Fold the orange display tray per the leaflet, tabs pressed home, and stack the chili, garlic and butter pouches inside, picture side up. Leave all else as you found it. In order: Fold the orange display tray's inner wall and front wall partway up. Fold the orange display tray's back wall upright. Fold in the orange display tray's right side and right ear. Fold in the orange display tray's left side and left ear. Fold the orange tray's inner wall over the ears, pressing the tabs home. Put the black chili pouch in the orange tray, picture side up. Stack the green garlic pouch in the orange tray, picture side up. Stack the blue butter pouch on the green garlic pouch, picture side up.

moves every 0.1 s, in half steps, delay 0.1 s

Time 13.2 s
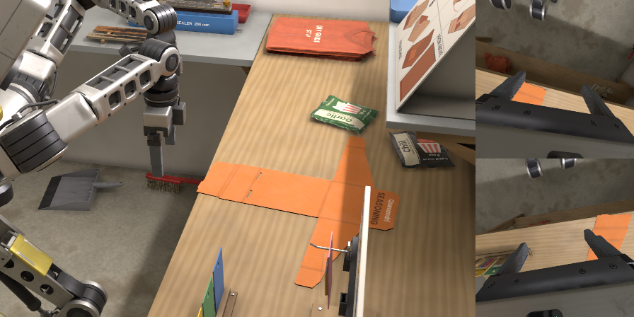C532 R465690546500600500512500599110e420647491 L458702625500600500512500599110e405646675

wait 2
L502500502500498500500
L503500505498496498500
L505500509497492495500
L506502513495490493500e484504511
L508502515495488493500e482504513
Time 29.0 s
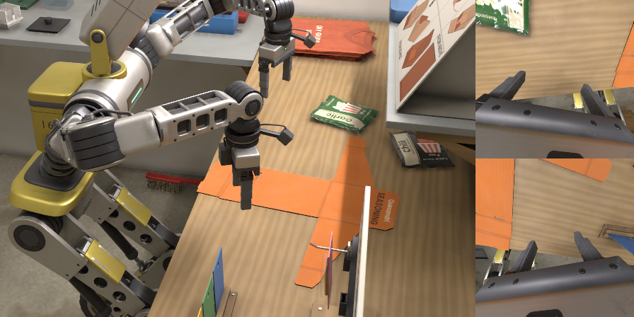C532 R503709540500600500518500402073e440656503 L527709663500600500446500416110e489668722

hold
hold
hold
hold
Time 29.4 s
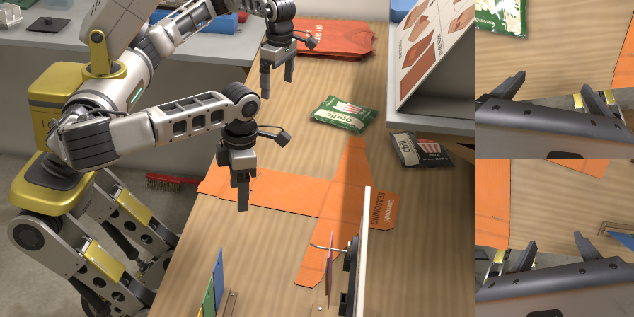C532 R503709540500600500518500402073e440656503 L527709662500600500445500416110e490668723

R500498500 L500498500
R500488500e500488500 L500488500e500488500
R500472500e500472500 L500474500e500472500
R500460500e500460500 L500460500e500460500
R500452500e500456500 L500450500e500456498
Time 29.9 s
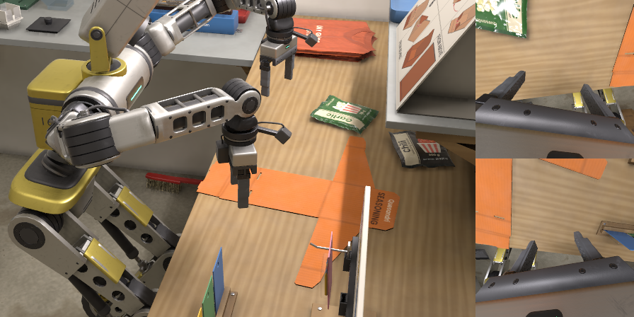C532 R503705540500600500518500402073e440651503 L527705662500600500445500416110e489663722

R500448500e500456502 L500448500e500454498
R500454500e500458500 L500454500e500458498
R500458500e500458500 L500458500e500458500
R500460500e500458500 L500460500e500458500
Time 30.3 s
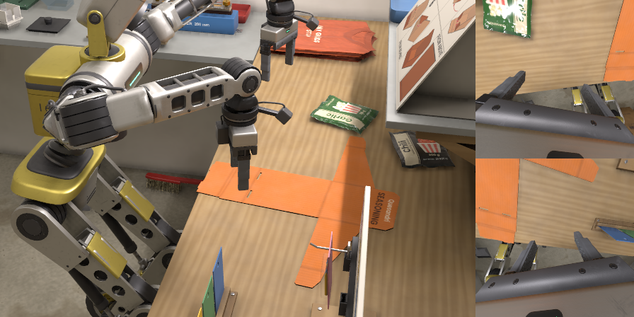C532 R503694540500600500518500402073e440641504 L527694662500600500445500416110e490654722

R500460500e500460500 L500462500e500460500
R500460500e500460500 L500460500e500460500
R500462500e500460500 L500460500e500460500
R500462500e500460500 L500462500e500460500
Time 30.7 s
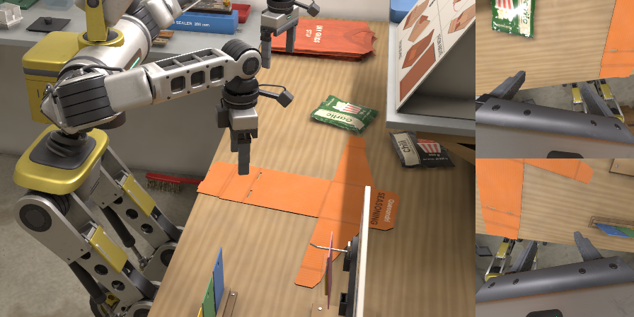C532 R503685540500600500518500402073e440632504 L527685662500600500445500416110e490645722

R500464500e500462500 L500464500e500462500
R500470500e500464498 L500470500e500466502
R500482500e500474498 L500482500e500476502
hold
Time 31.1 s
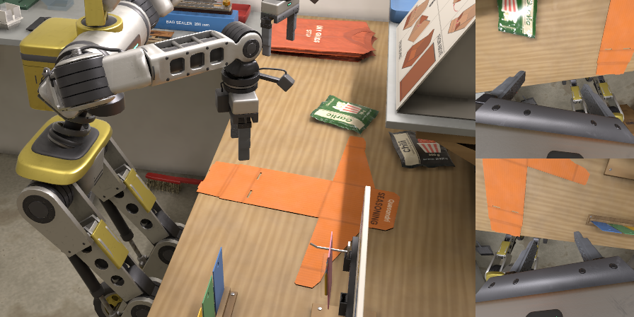C532 R503678540500600500518500402073e440625503 L527678662500600500445500416110e490637722

hold
R500500500
L500498500
hold
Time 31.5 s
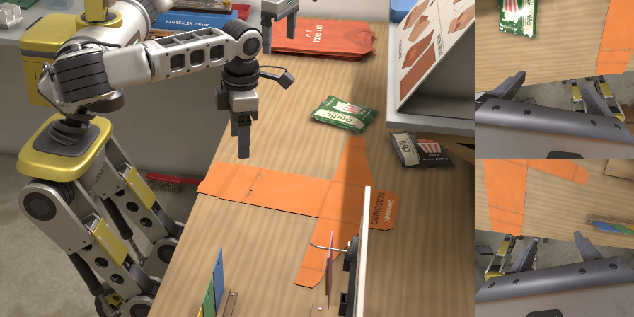C532 R503678540500600500518500402073e440625503 L527678662500600500445500416110e490637723

E494507
E479525
E463543
E460546
hold
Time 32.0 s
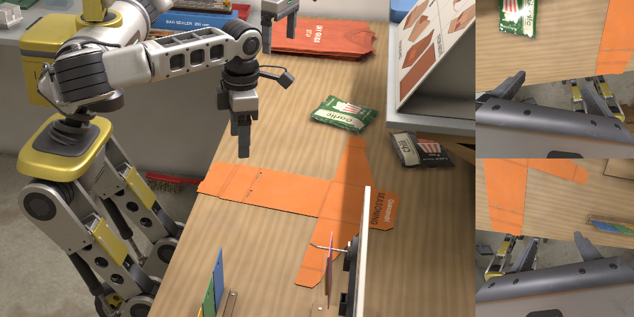C532 R503678540500600500518500402073e440625503 L527678662500600500445500416110e490637722

hold
hold
hold
hold
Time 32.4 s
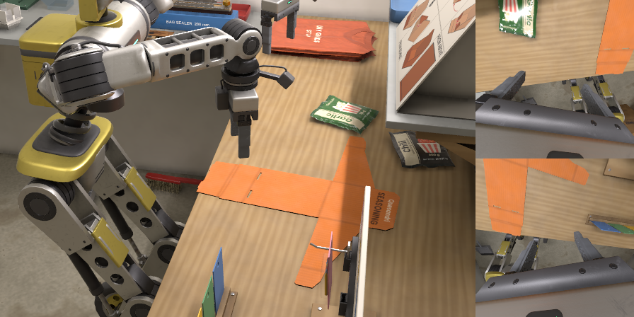C532 R503678540500600500518500402073e440625503 L527678662500600500445500416110e490637722

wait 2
R506524494500500500488 L497514482500498498497
R513552485500500500464 L491530459498496494492
R522582474500502500500 L487548435495494492500
R528600468500502500475e521550484 L484560419495490488495
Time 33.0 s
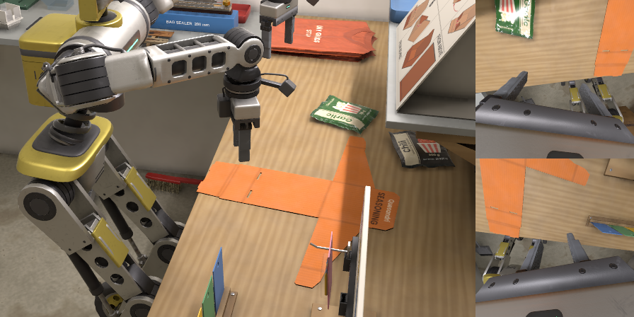C532 R505686538500600500518500402037e442629502 L526683656503600499447500415102e492638720

R529610466500502500500 L481566411495490488500
R527608466500502498488 L479566409493490489495
R522588472e520546494 L481566411493490489500
R517562481e514540495 L481564413493490489495
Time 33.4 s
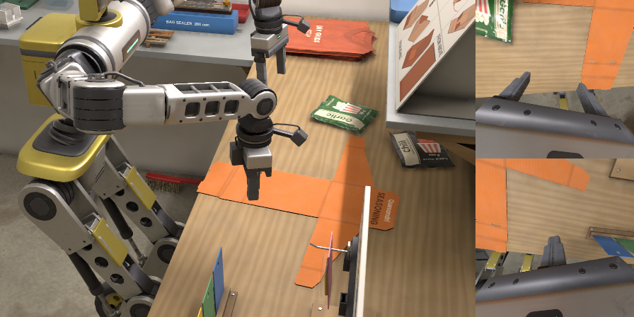C532 R510709531500600500516500401000e447640500 L522697637512599495454501411092e501640709

R509532491 L481564411493490489500
L481564413495490488495e536510415
L481564413495490486500
L481564411493490487495
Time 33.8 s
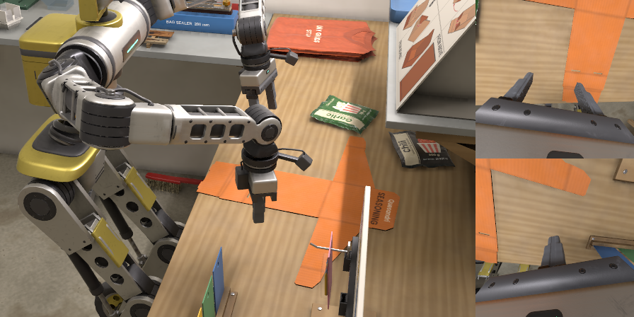C532 R512715529500600500516500401000e448642500 L518711618521598493460502408082e509643690

R500500500 L481566411493490489500
L481562415493490489497
L485550431495492490500
L490536451495496492500
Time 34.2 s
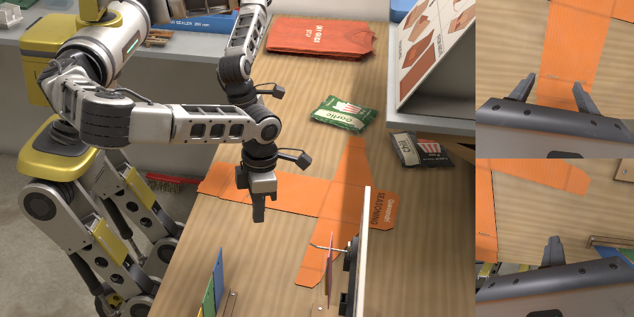C532 R512715529501600500516500401000e448642500 L514725599530595490467500406074e512651670

L496518476498498496500
R500500500 L498506494
hold
hold
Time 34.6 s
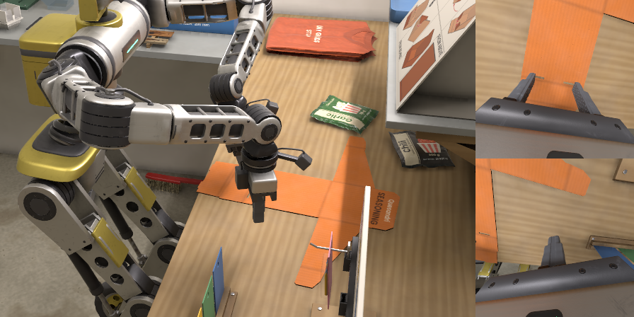C532 R512715529501600500516500401000e448642500 L513729594532594489469500405074e512653666

L510518497
L518536495e499516488
L514546497
L504542500
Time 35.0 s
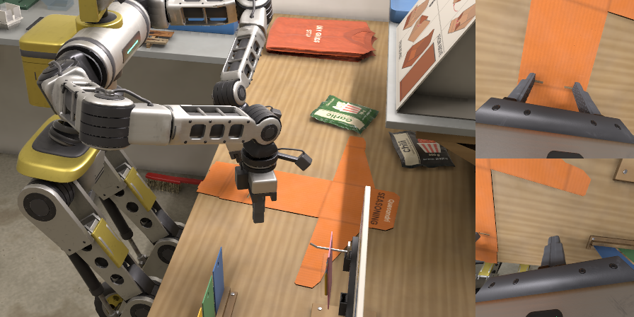C532 R512715529501600500516500401000e448643500 L515735594532594489469500405074e512656665

L474524504500494500500
L448508506500488500500
L448506502500484500500
R500500504500502502500 L464502499500482500500
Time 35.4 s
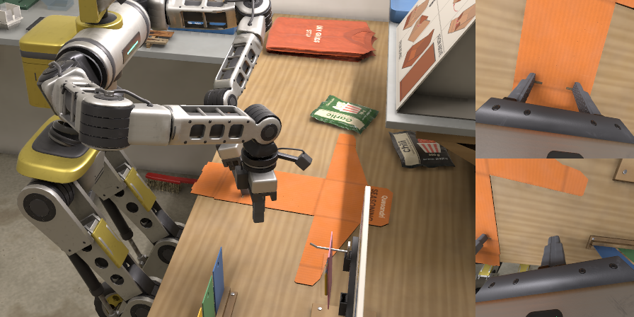C532 R512715529501600500516500401000e448643500 L508738594534594492476500403074e511658662

R508504519500506502500 L476484498500488502500
R515508541500512500500 L476468502500496502497
R525514568500520500500 L454466508
R531518588500526500500e568490545 L425478516
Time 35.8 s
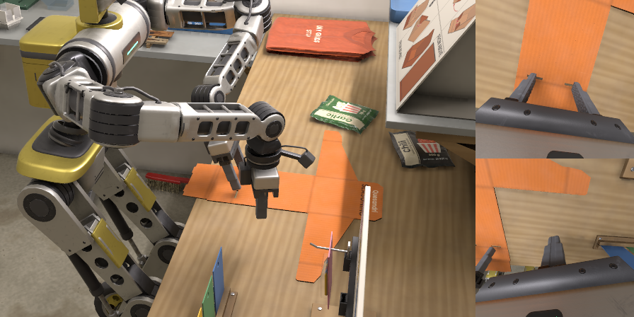C532 R515717538500600500507500400000e455643503 L500733595534594493481500402071e511656660

R534518596500528500500e570490553 L407490517500500498500
R534518598500526498500e569496559 L401498518500500498495
R532524596500524498500 L401506520
R529530592500522500500 L407510519500500500500
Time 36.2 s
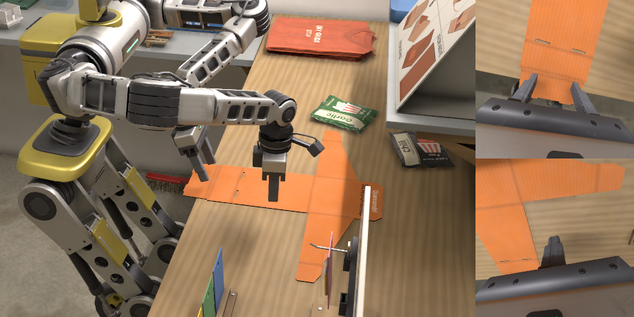C532 R523721559500600500487500401000e470642516 L479732599535593493481500402066e509657651

R525544588500514500500 L427520514
R520552581 L452528508
R513546563 L476520506
R510536545
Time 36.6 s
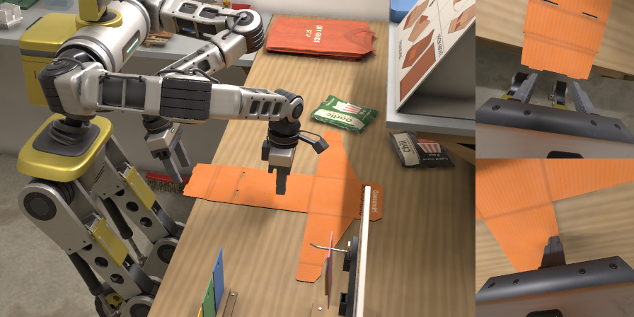C532 R527731576500600499481499402000e480648529 L468736601535593493481500402066e506662643

R506530524
R501528508
R500526498
R500524498
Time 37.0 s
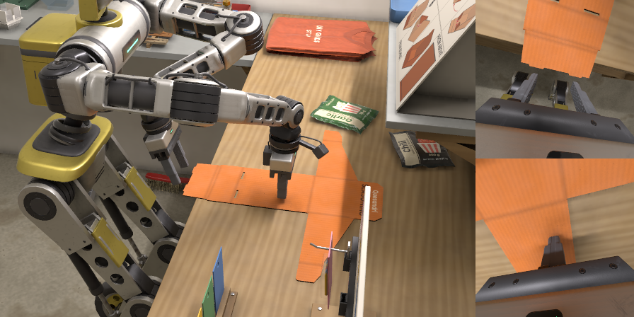C532 R527738579500600500481500402000e482651532 L468736601535593493481500402066e506662643

R500514500
hold
hold
L502518500500500498500
L508536501500502496500e495508490
